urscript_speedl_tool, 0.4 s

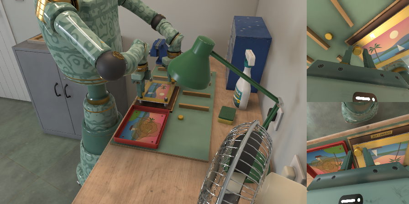R -65 568 936, -1 100 1, 26 0 96, 32. L 95 569 1069, 0 100 -1, -91 -1 -43, 32. Base. Camera 1534, -1 56 83, 100 1 0

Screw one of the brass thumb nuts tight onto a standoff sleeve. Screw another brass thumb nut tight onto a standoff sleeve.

speedl(in_tool([-0.001, 0.001, 0.000, -0.01, 0.01, -2.24]), a=5) # right
rq_move(181) # right
speedl(in_tool([0.000, 0.000, 0.000, 0.01, 0.00, -2.24]), a=5) # left
rq_move(182) # left
set_base([0.000, 0.000, 0.000])
